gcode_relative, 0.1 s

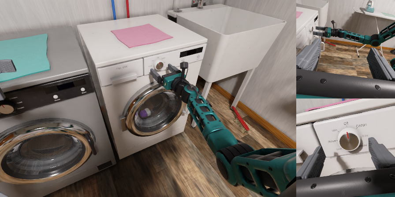R 666 -378 774, 100 4 0, 4 -100 -2, 88. L 481 116 992, -7 -99 -13, -100 7 1, 94. Camera 115 -37 1174, 66 -33 -67, -44 -90 0

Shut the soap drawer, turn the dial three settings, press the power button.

T1 G91 G1 X5.8 Y-1.8 Z-1.2 A0.4 B-0.4 C-0.7 S88.3
